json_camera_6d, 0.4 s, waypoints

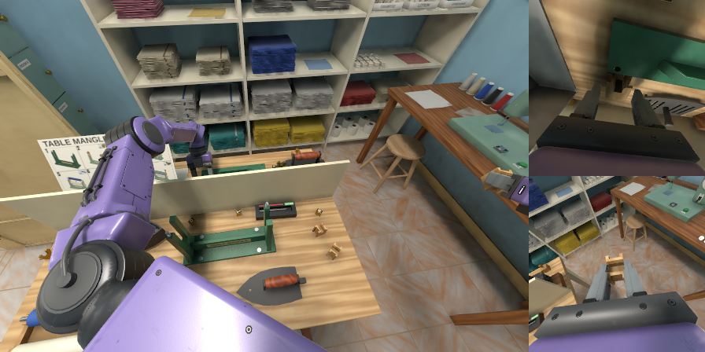R 556 11 451, 27 -25 93, 94 26 -21, 27. L -260 23 835, 8 93 37, 99 -12 10, 55. Base. Head 26 52. Camera 704, 0 -62 -78
{"right": {"position": [0.556, 0.011, 0.451], "rotation": [0.186, -0.932, -0.310, 0.944, 0.257, -0.205], "gripper": 0.027}, "left": {"position": [-0.260, 0.023, 0.835], "rotation": [-0.139, -0.358, 0.923, 0.987, -0.124, 0.101], "gripper": 0.055}, "base": [0.000, 0.000, 0.000], "head": [0.449, 0.899]}

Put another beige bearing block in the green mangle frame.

{"right": {"position": [0.556, 0.011, 0.450], "rotation": [0.186, -0.932, -0.310, 0.944, 0.257, -0.205], "gripper": 0.017}, "left": {"position": [-0.259, 0.031, 0.841], "rotation": [-0.139, -0.360, 0.922, 0.987, -0.125, 0.100], "gripper": 0.055}, "base": [0.000, 0.000, 0.000], "head": [0.447, 0.897]}
